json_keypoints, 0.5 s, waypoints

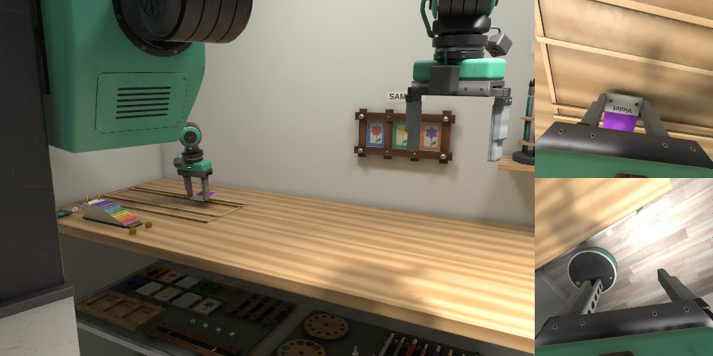R 363 -449 321, 0 0 -100, 0 -100 0, 110. L 534 495 39, 12 4 -99, -31 95 0, 58. Base. Camera -258 -757 424, 64 73 -22, 75 -66 -1
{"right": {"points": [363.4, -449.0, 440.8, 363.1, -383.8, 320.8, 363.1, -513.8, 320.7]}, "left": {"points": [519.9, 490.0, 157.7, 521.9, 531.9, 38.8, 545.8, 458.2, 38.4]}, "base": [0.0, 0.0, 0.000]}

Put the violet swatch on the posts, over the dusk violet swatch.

{"right": {"points": [362.4, -449.2, 440.9, 362.2, -384.0, 321.0, 362.3, -514.0, 320.8]}, "left": {"points": [426.5, 531.7, 219.3, 442.3, 563.6, 99.9, 428.3, 497.5, 99.5]}, "base": [0.0, -0.1, 0.000]}
